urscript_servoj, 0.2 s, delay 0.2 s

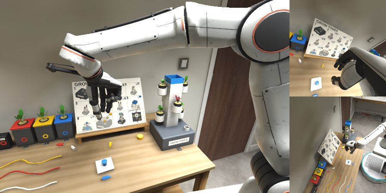R joints -63 17 87 -65 89 68, 442 461 302, 1 0 -100, 93 -36 1, 35, tips 21 38 177, 34 94 178, 9 94 178, -14 57 94, -30 55 84. Torso joints 506. Base. Camera -140 394 616, 90 -17 -39, -17 -98 3
servoj([-1.0995, 0.2885, 1.5263, -1.1341, 1.5610, 1.1837])
rq_move(190)
set_thumb([0.021, 0.038, 0.177])
set_index([0.034, 0.094, 0.178])
set_middle([0.009, 0.094, 0.178])
set_ring([-0.014, 0.057, 0.094])
set_little([-0.030, 0.055, 0.084])
set_torso([0.506])
set_base([0.000, 0.000, 0.0000])

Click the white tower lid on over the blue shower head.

servoj([-1.1210, 0.4187, 1.6028, -1.1123, 1.4458, 1.4664])
rq_move(189)
set_thumb([0.021, 0.037, 0.177])
set_middle([0.009, 0.095, 0.178])
set_ring([-0.014, 0.057, 0.093])
set_little([-0.029, 0.055, 0.084])
set_base([0.000, 0.000, 0.0001])
